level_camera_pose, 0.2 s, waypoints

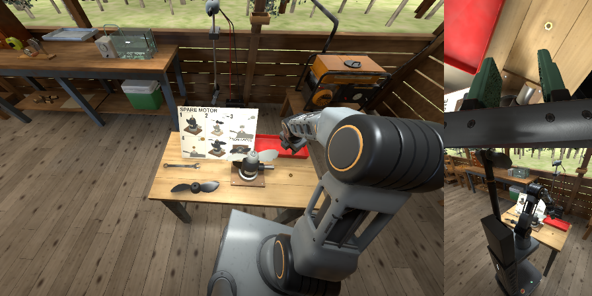R 321 547 416, 32 93 18, 51 -1 -86, 45. Base. Head 17 53. Camera 752, 0 80 60, 100 0 0
R580637354532593518551499414045 B500500500 E500500

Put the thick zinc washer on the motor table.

R569629354544587524549499413045 E499500
